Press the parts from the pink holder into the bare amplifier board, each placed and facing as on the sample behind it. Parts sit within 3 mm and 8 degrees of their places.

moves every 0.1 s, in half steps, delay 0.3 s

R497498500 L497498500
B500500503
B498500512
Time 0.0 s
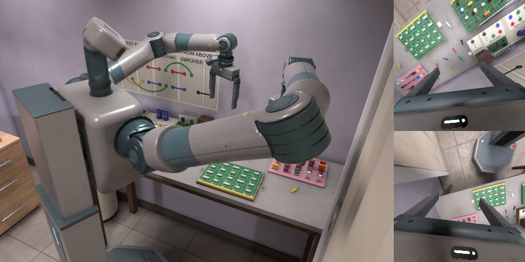C531 R566632440500600500435500576128e538561359 L530646560500600500435500576128e453590594

B496500524
B495500536
B493500546
B492500556
B490500565
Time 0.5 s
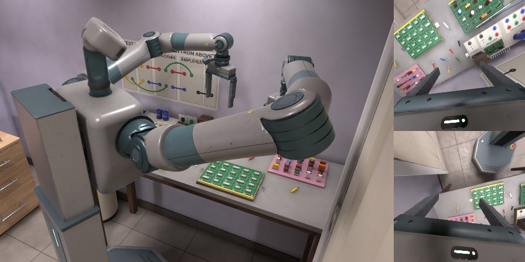C531 R566632446499600500432500573128e541561363 L524646564500600500432500573128e447590595

B490500572
B489500577
B488500580
B488500581
B488500581
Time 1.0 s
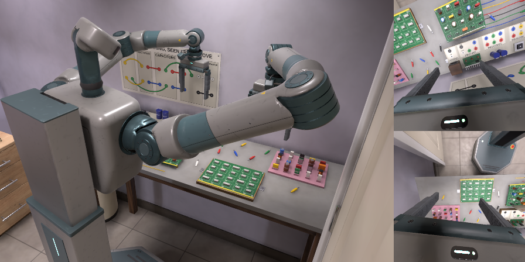C531 R560632477500600500417500556128e554561388 L493646583500600500417500556128e414590595

B489500578
B489500574
B490500567
B491500560
B493501550
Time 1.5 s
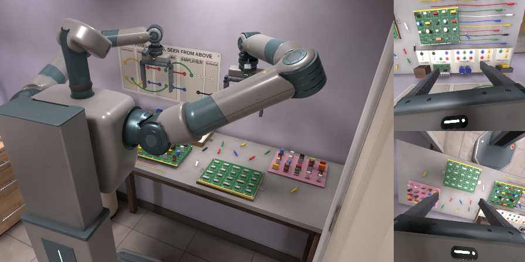C531 R543632513500600500405500530128e562561426 L448646595500600500405500530128e369590584

B495501540
B496500528
B498500516
B497499507
B492497508
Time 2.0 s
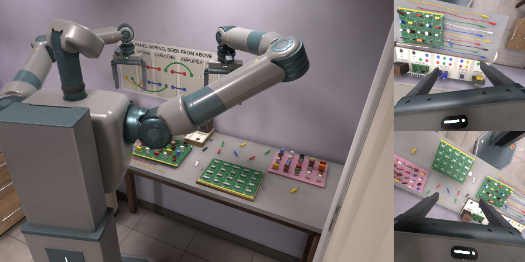C531 R526632533500600500401500511128e561561454 L418646596500600500401500511128e340590569

B483494518
B473491530
B464488541
B456484550
B449481558
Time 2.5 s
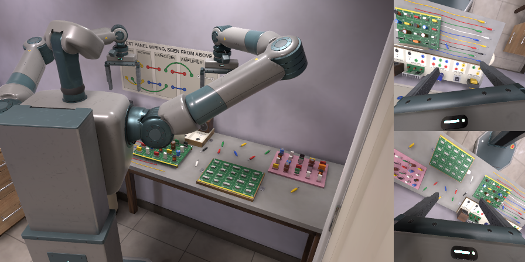C531 R523633535500600499400500506128e562562458 L411646592500600499400500506128e334590562

B443479564
B439477570
B436475574
B434474576
B434475576
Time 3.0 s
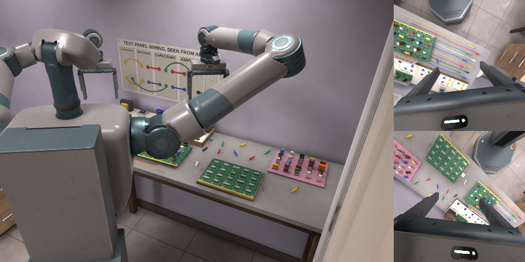C531 R509632530500600500401500486128e563562462 L388646563500600500401500486128e320590522

B435475574
R499498498 B438476571
B442478567
B447480561
B453483554
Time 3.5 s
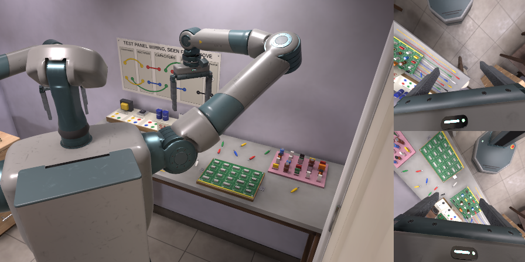C531 R493632519500600500409500460128e563561469 L368646519500600500408500460128e313590461

B461486545
B470489535
B479493524
B488497513
hold
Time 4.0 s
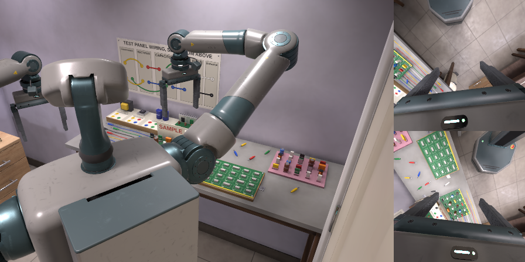C531 R484632509500600500418500442128e561561475 L361646484500600500418500442128e320591414

hold
hold
hold
hold
hold
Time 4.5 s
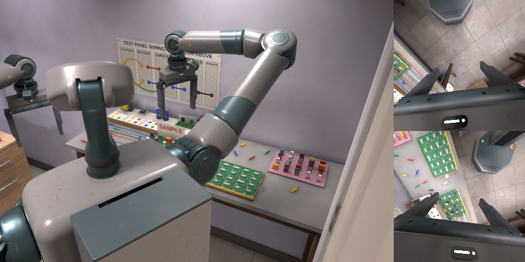C531 R482632508500600500420500440128e561561476 L360646479500600500420500440128e322591403

hold
hold
hold
R501496494
R501490489498504501500
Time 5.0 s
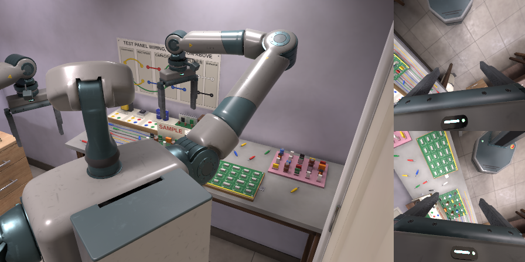C531 R483632507500600500420500440128e561561475 L361646478500600500420500440128e322590403

R502482480495508504500
R502474473492512506500e509496488
R502464463489516509500e514494482
R504454453485520510500e517492476
R504442443480522513500e522494470
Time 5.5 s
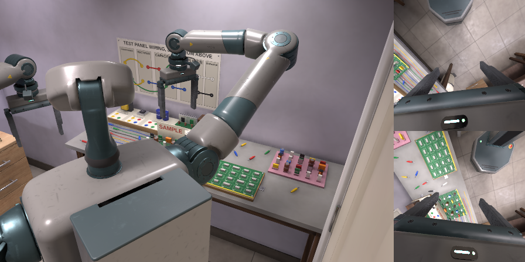C531 R483631506499600498419498442128e562561475 L361646478500600500420500440128e322590403

R504434433477526516500e527496466
R503426426475526517500e530498461
R504416418471528518500e532498460
R505408409468526520500e535502457
R506402404465526520500e537504456
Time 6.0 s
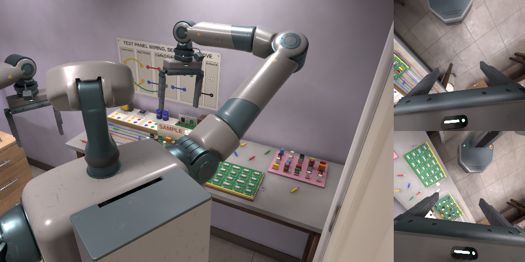C531 R483621496489599487412484456128e567561469 L361646478500600500420500440128e322591403

R509396399463522521500e538510455
R512392396462520522500e537514453
R517388395462516522500e538518455
R521388394462512522500e537520456
R528390397463508521500e536522459
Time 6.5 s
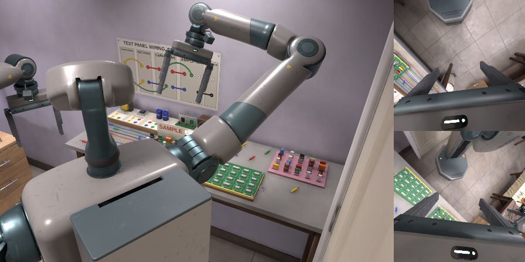C531 R485602478471591469409464478128e575562459 L361646478500600500420500440128e322590403

R532394398463504521500e533524461
R536400403466502519500e531526465
R539408411468500518500e529528469
R540418418472496517500e525526473
R540428425476494514500
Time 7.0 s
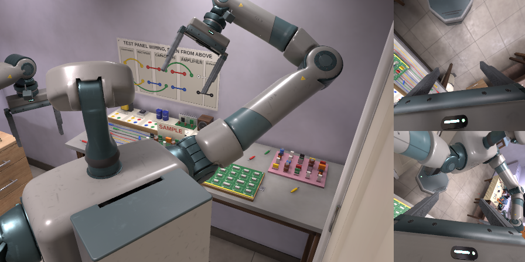C531 R490580457455574451415447497128e584566449 L361646478500600500420500440128e322591403

R538438435480494513500
R532450447485494510500
R526462459488496507500e510512490
R518474471491496505500
R511484481
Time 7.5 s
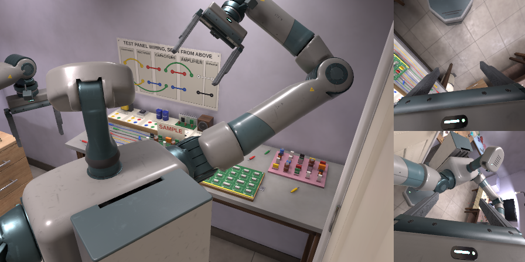C531 R498564442448559438422438506128e589572443 L361646478500600500420500440128e322591403

hold
hold
hold
hold
hold
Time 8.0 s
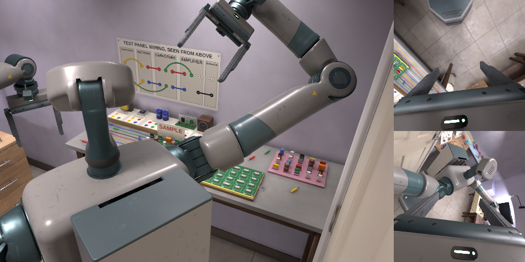C531 R501560438448554434423436508128e591574441 L361646478500600500420500440128e322591403

R499498493
R498498491
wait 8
R513496494496494498460
R529492495490486497460
R550486496483476498460
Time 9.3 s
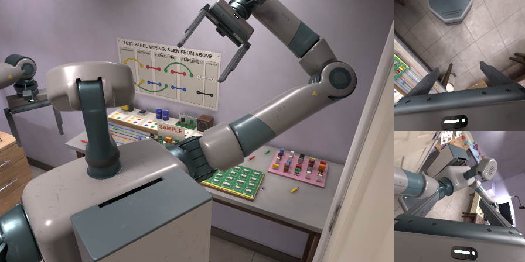C531 R501560438448554434423436508128e591574441 L361646478500600500420500440128e322591403

R567482498478468497460 L500498497
R578480499475464497460
R586480499473464498500e492554567
R590482498473464501500e487596597
R594486500474466503500e479628616
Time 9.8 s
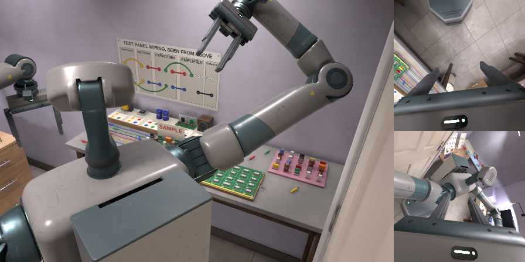C531 R508558437456550425422437504048e590576446 L361646478500600500420500440128e322591403

R586492503478472502500e471624609
R573498506484478502500e466608593
R562502502490484503500
R556502500490486503500
R554502501492486503500e419604607
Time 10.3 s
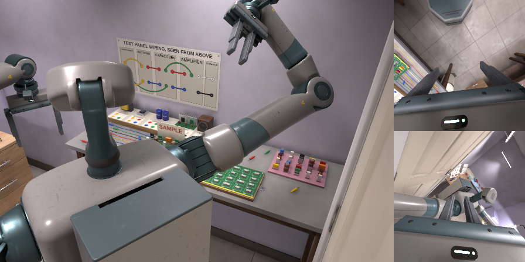C531 R526555438476534409422437497030e587594463 L361646478500600500420500440128e322591403

R569512507495486504500e419594594 Le501502502
R593524511501486504500e421584577
R612540513508488507500e416572574
R619554516516490508500e412550572
R610562520525494506500e415524564
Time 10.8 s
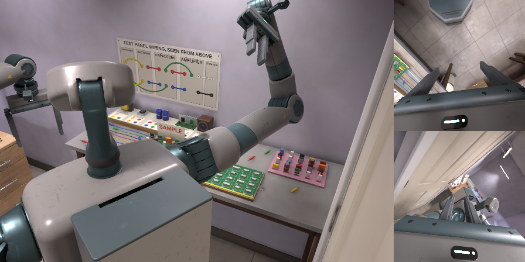C531 R538556440484528405424435493030e575615483 L361646478500600500420500440128e322590403

R597564520529498505500e417496560
R587564520531500504500e401476565
R582566520534500504500e385448570
R577566523535502503500e377420566 Le501500502
R574568526537504502500e384394553
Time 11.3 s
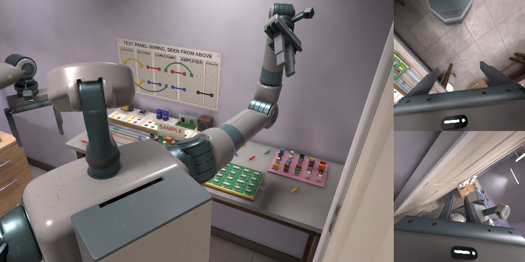C531 R560566444488537408428433483030e559624496 L361646479500600500420500440128e322591403

R575574528538506500500e400376535
R578578531540508499500e423364515
R578586538542510498500e448364498
R577590543544514498500e478376482
R577596549545516495500e499392473
